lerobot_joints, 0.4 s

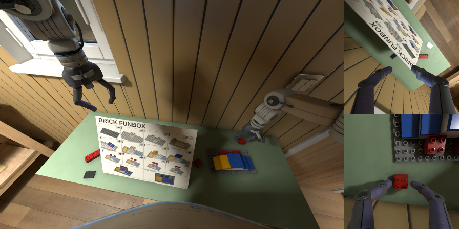R joints 76 42 -96 64 -70 -3 24, 433 -410 30, 0 0 -100, 5 100 0, 41, tips 0 -30 146, 0 28 147. L joints 137 25 -124 97 -74 39 106, 400 250 342, 0 0 -100, -65 76 0, 42, tips 0 29 146, 0 -29 146. Torso joints 556. Base. Head 0 48. Camera 98 -1 624, 67 0 -75, 0 -100 0
{"right_j1.pos": 75.7, "right_j2.pos": 42.5, "right_j3.pos": -96.4, "right_j4.pos": 63.6, "right_j5.pos": -70.4, "right_j6.pos": -2.7, "right_j7.pos": 24.4, "right_grip.pos": 32, "right_thumb_x.pos": 0.0, "right_thumb_y.pos": -29.6, "right_thumb_z.pos": 145.7, "right_index_x.pos": 0.0, "right_index_y.pos": 27.7, "right_index_z.pos": 146.6, "left_j1.pos": 137.0, "left_j2.pos": 25.1, "left_j3.pos": -123.6, "left_j4.pos": 97.2, "left_j5.pos": -74.0, "left_j6.pos": 39.1, "left_j7.pos": 105.5, "left_grip.pos": 33, "left_thumb_x.pos": 0.0, "left_thumb_y.pos": 29.3, "left_thumb_z.pos": 145.5, "left_index_x.pos": 0.0, "left_index_y.pos": -28.8, "left_index_z.pos": 146.3, "t1.pos": 556.2, "forward.pos": 0.0, "left.pos": 0.0, "turn_left.pos": 0.0, "pan.pos": -0.1, "tilt.pos": 47.9}

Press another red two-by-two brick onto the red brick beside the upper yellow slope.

{"right_j1.pos": 75.0, "right_j2.pos": 42.3, "right_j3.pos": -96.6, "right_j4.pos": 63.0, "right_j5.pos": -69.5, "right_j6.pos": -2.9, "right_j7.pos": 24.1, "right_grip.pos": 22, "right_thumb_x.pos": 0.0, "right_thumb_y.pos": -23.1, "right_thumb_z.pos": 145.7, "right_index_x.pos": 0.0, "right_index_y.pos": 19.8, "right_index_z.pos": 146.6, "left_j1.pos": 137.0, "left_j2.pos": 25.2, "left_j3.pos": -123.5, "left_j4.pos": 97.3, "left_j5.pos": -74.0, "left_j6.pos": 39.1, "left_j7.pos": 105.5, "left_grip.pos": 33, "left_thumb_x.pos": 0.0, "left_thumb_y.pos": 29.4, "left_thumb_z.pos": 145.5, "left_index_x.pos": 0.0, "left_index_y.pos": -29.7, "left_index_z.pos": 146.3, "t1.pos": 556.2, "forward.pos": 0.0, "left.pos": 0.0, "turn_left.pos": 0.0, "pan.pos": -0.1, "tilt.pos": 48.1}
